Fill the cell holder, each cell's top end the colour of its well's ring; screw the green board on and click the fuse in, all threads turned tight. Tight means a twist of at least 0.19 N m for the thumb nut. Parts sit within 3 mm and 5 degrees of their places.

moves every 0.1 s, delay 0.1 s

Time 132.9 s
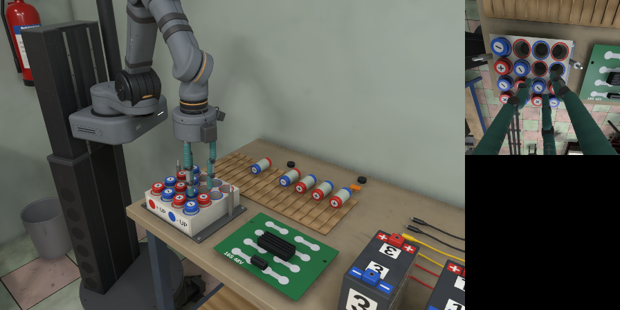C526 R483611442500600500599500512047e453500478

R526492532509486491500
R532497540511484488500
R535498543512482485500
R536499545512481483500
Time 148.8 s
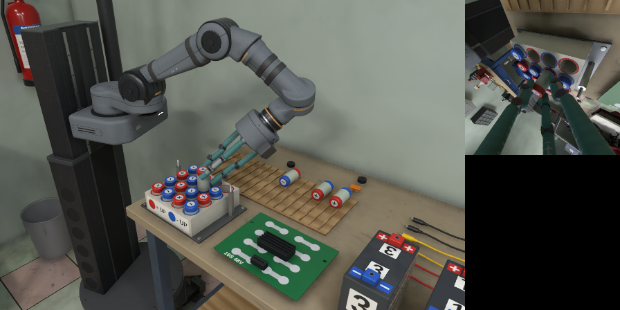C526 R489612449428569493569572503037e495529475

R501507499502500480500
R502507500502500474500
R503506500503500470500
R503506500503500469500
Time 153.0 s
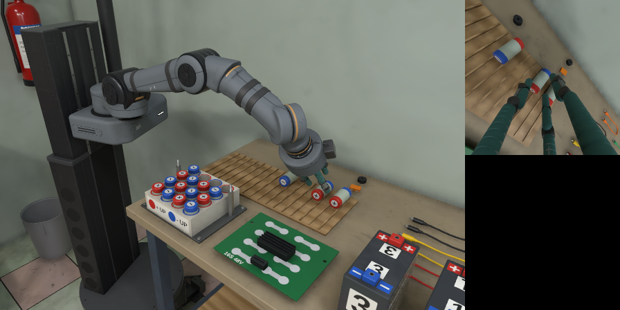C526 R563620455543576549550435557047e486545452

hold
hold
R501501500
R501503501
R501509502
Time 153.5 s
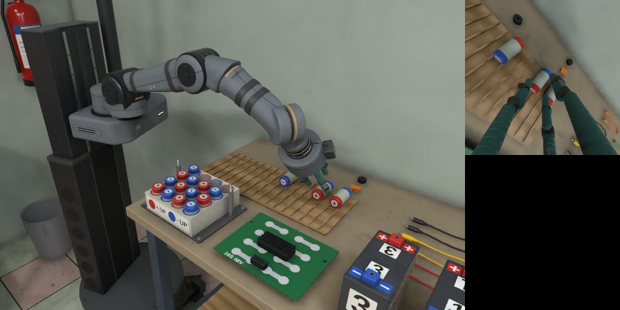C526 R563621455543576548550435557047e486545452

R501513503
R502515503
R502514502
R502510501
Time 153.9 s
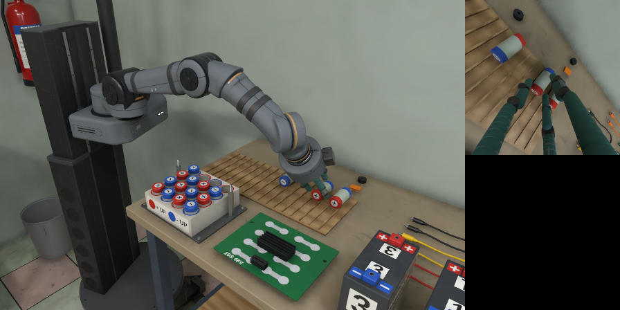C526 R564627457543576549550435557047e488548452

R501505500
hold
R500500500
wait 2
R500501500500500500481
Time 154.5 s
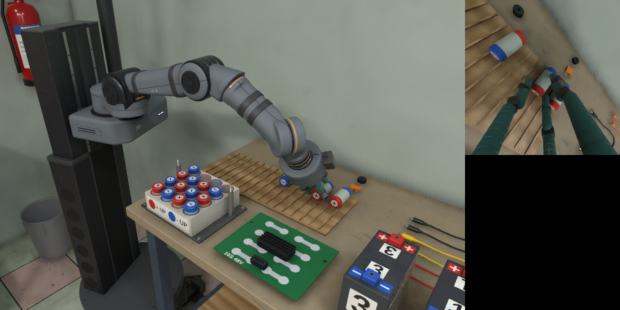C526 R564628457543576549550435557047e488549452

hold
R500501500
hold
hold
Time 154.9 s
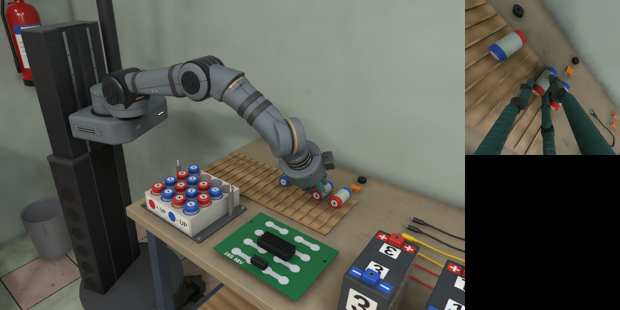C526 R564628457543576549550435557039e488549452

R500500500
R500497500
R499491500e496495501
R495475500497500502500e493480505
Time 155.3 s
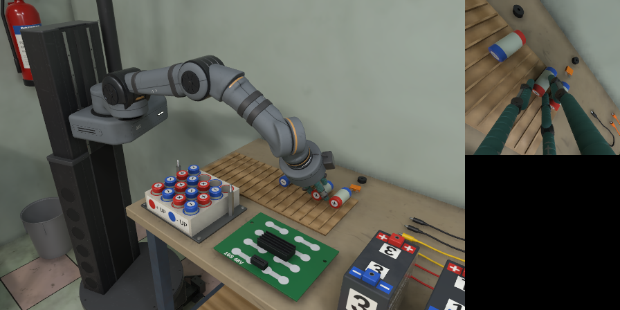C526 R564627457543576548550435557038e487548452

R489459500493500505500e491463512
R478448500487499510500
R468446501481499514500
R462457501478498518500
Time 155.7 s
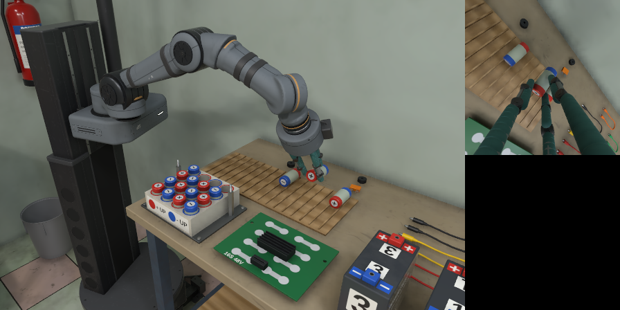C526 R555607456533589533557454568037e482528461

R458471500476498520500
R458487498475499521500
R457498498475499521500
R456503497475499521500
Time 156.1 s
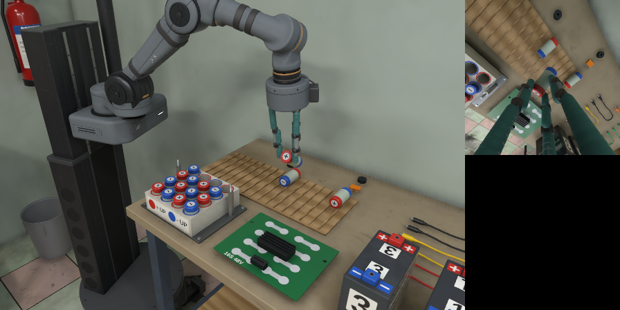C526 R537599456505600498563499578037e479515477

R456503497476499521500
R456504497476499522500
R456504496475499522500
R456505496476499521500
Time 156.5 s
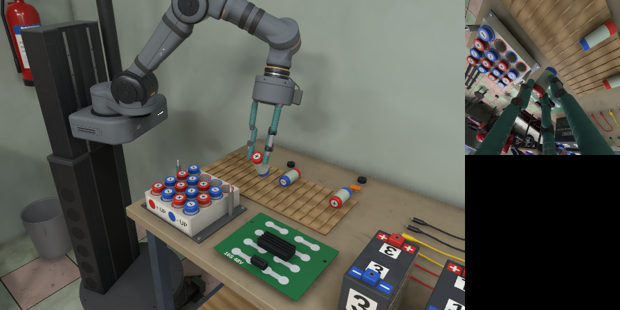C526 R518601454476589463555544570037e482512490

R458506496478499520500
R467510496482499517500
R477513497487500512500
R487512499493500507500
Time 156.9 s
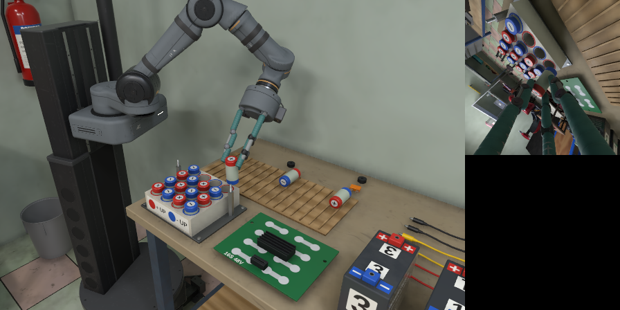C526 R504605452458568441541573555037e490517498

R494508500
hold
hold
hold
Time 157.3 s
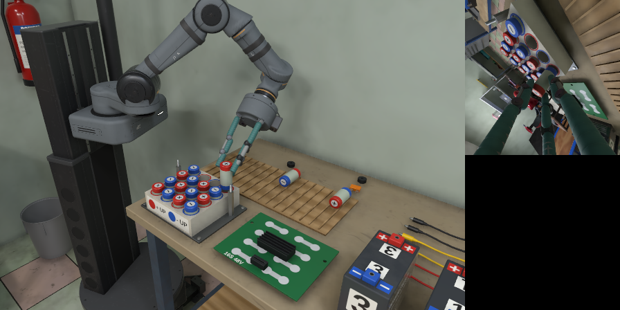C526 R502607452456566439539575554037e491519498

R499501500
R499503500500500499500
R500505500
R500505500
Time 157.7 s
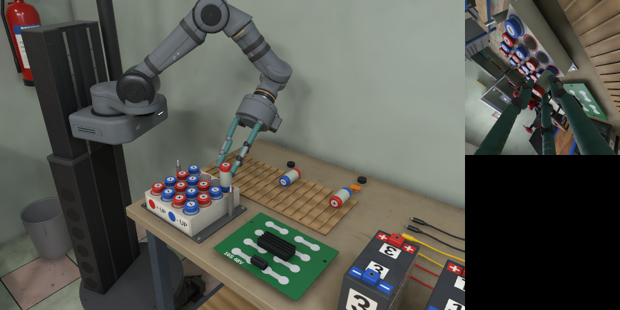C526 R502609452457567439540575554037e491519498

R500507501501500499500
R500509501503500498500
R500509501506500496500
R500508501511500492500
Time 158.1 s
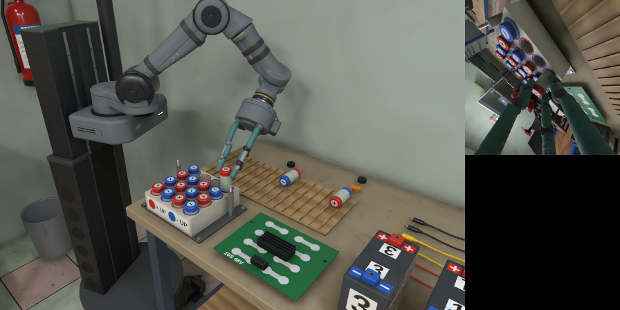C526 R502612452459570442542571557037e490519496

R501507501517500488500
R501507501522500485500e460480471
R501507502524500483500e455482468
R500506502524501483500
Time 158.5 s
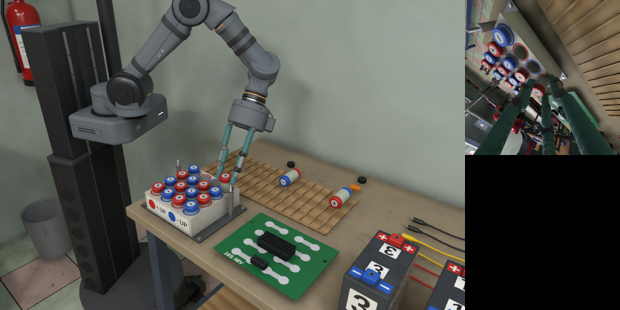C526 R502616452475590465553543573038e475512485

R500505501523501484500
R500506501521500485500
R500505501517500488500
R501503501512501492500
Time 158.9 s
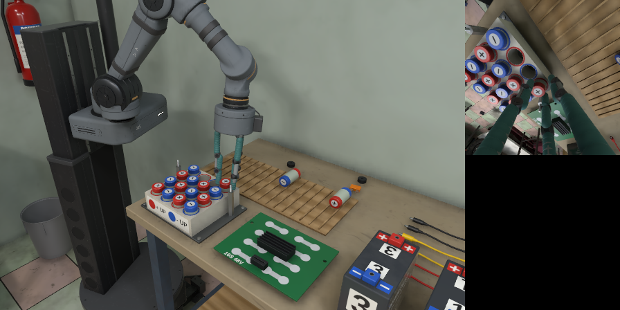C526 R502618452496600493558508581038e462508474

R501502502506501496500
R501501502
R501500502501500500500
hold
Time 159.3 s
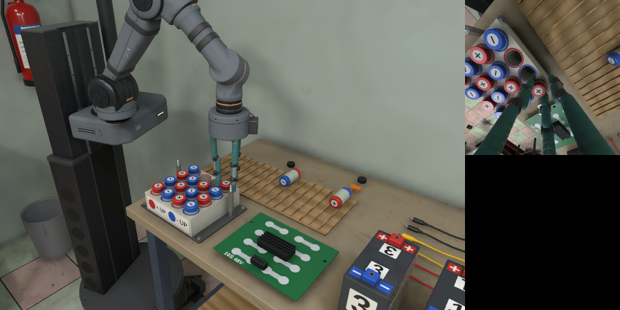C526 R502618452499600497559503581037e460508472

hold
hold
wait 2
R500500501501500500510
R500500501501499500509
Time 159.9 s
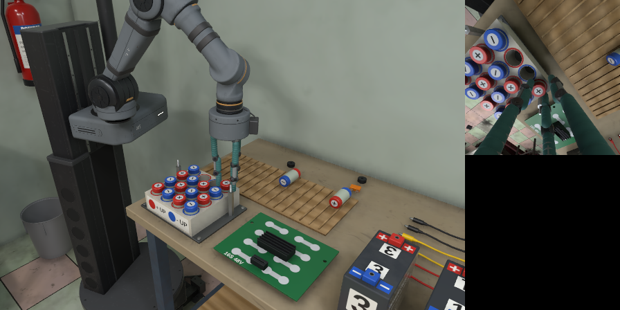C526 R502618452499600498559502581038e460508472

R500500501500497500500
hold
R500499500
R500493500
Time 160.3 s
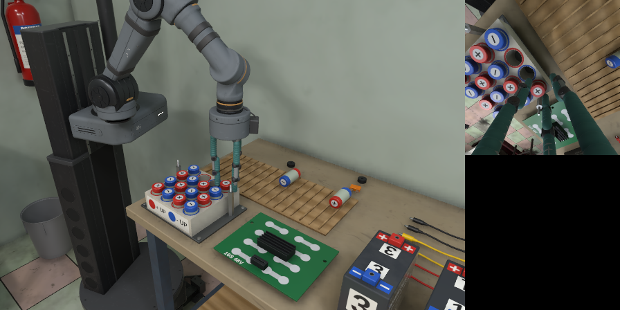C526 R502618452499600498557502582047e460508472

R501487500
R504485502502501498500
R511486506505501496500
R525491513510502492500
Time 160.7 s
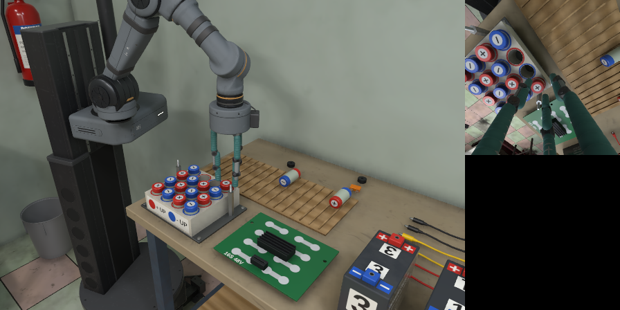C526 R504613453501600500557499582047e458507473

R539496520515503488500
R548499525520504484500
R552500527522504482500
R553505526522504482500
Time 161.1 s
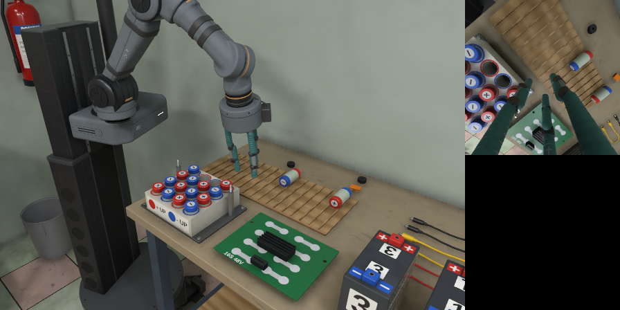C526 R521611462520595523558469576047e462512467

R551511525521504483500
R541517520517504486500
R528520514512503490500
R514515507507502494500
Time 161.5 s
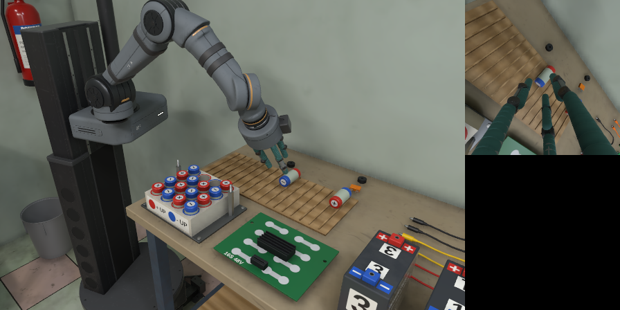C526 R540617472540579546552439560047e470524460

R505509503
R501504501
hold
hold
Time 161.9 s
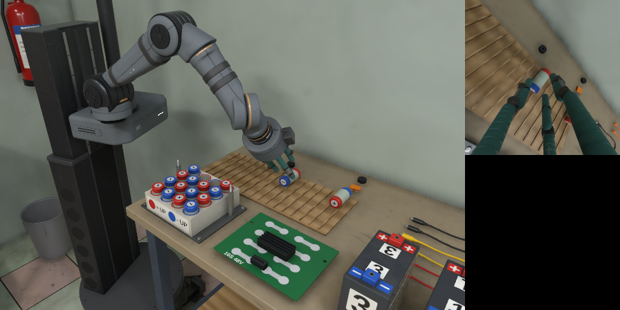C526 R543620473543576549550435557047e471526459

hold
R500502500
R500504501
R501508502
R502513502
